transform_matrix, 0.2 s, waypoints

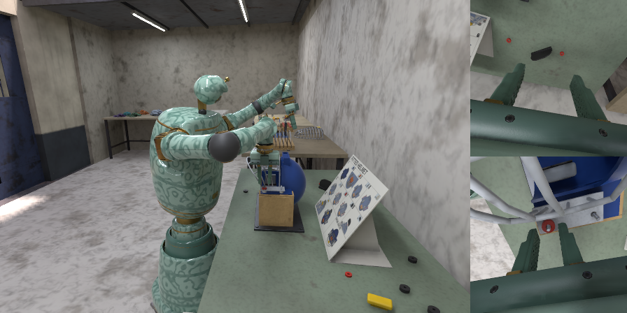R 423 -85 958, 0 0 -100, 97 25 0, 27. L 460 360 1118, 25 6 -97, -26 97 0, 63. Base. Camera 689 -1061 1327, -36 90 -26, 93 37 -2
right matrix: -0.247 0.969 0.003 0.423 0.969 0.247 0.001 -0.085 0.000 0.003 -1.000 0.958; gripper: 0.027
left matrix: -0.934 -0.255 0.251 0.460 -0.248 0.967 0.062 0.360 -0.259 -0.005 -0.966 1.118; gripper: 0.063
base: 0.000 0.000 0.000

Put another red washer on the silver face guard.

right matrix: -0.113 0.994 -0.001 0.432 0.993 0.113 0.043 -0.092 0.043 0.003 -0.999 0.994
